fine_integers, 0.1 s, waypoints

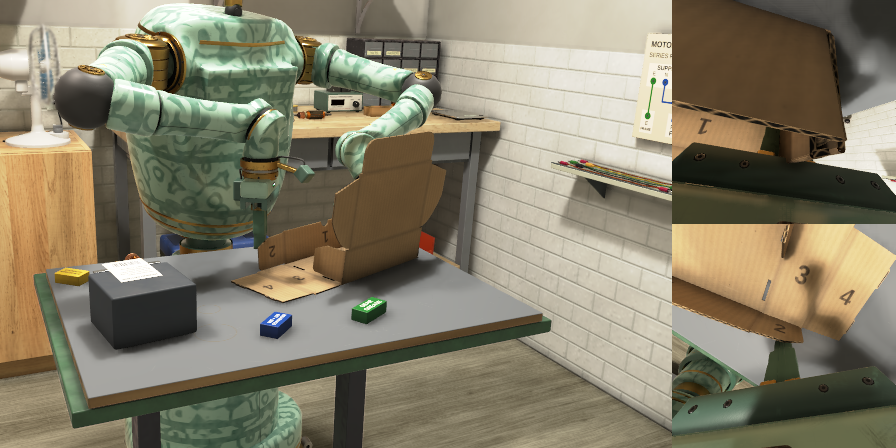R 383 -228 65, 1 0 -100, 52 -86 0, 0. L 525 25 35, 60 -7 -79, 8 100 -2, 11. Base. Camera 1217 -1135 453, -57 78 -27, 80 60 4
38252,-22789,6525,-30255,-8395,-166,0,52497,2535,3513,945,24880,-614,1139,0,0,0

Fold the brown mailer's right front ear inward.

41522,-22696,6408,-30767,-6143,-168,0,52720,2586,1986,1354,24372,-273,2548,1,-11,-6
